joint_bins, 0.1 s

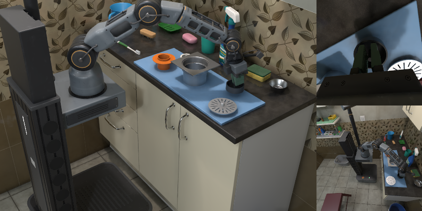R joints 38 48 69 6 50 155, 557 -364 70, 23 -7 -97, -28 -96 0, 11. Torso joints 498. Base. Camera -567 -1389 965, 48 67 -56, 82 -58 0

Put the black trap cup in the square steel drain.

127 120 131 129 133 124 22 128 128 128 128
